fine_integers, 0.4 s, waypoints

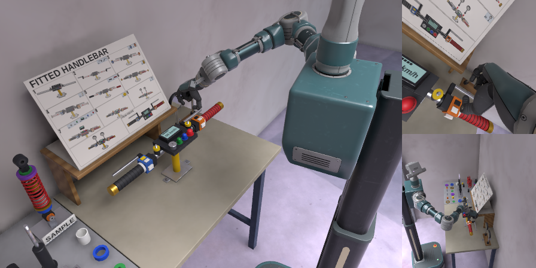R 549 -218 215, 3 -1 -100, 99 -15 3, 23, tips 17 20 110, 17 75 112, 6 43 77, -10 40 67, -21 39 60. Base. Camera -6 695 924, 38 -69 -62, -89 -46 -3
54860,-21837,21452,23626,20305,329,2344,1691,2050,10962,1651,7465,11245,604,4322,7743,-965,3989,6724,-2109,3928,5991,0,0,0

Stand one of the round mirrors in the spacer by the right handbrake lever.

54845,-21769,21435,23600,20278,343,9600,1567,-1102,12365,2088,10480,12447,404,9877,12536,-1276,10168,12300,-2847,9747,10590,-9,42,1
